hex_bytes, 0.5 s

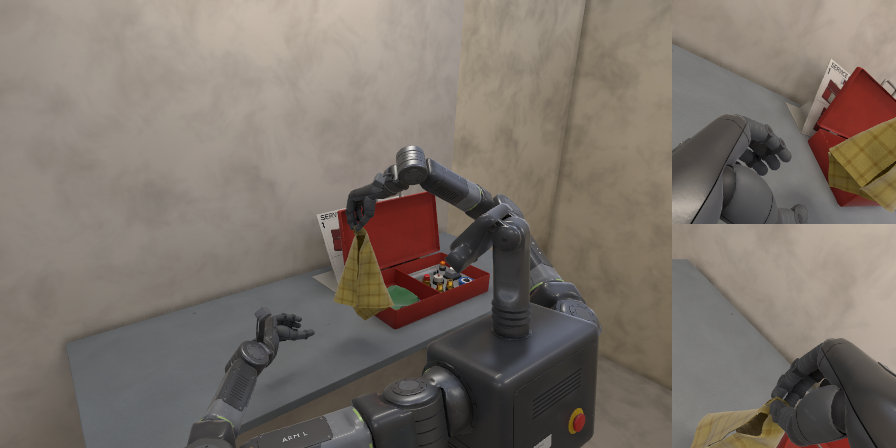R 52 406 1109, -16 98 7, -77 -17 62, 0, tips 17 44 122, 21 58 125, 4 57 125, -13 52 122, -27 54 109. L -90 622 976, 80 27 54, 56 0 -83, 45, tips 15 -17 124, 21 -77 125, 4 -77 125, -12 -78 122, -27 -79 109. Base. Camera 782, 0 34 94, 100 1 0

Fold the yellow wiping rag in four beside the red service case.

800800800800800800FFF800800800800800800800800800800800800800800800800800800800800800879800800800800800800800800800800800800800800800800800800
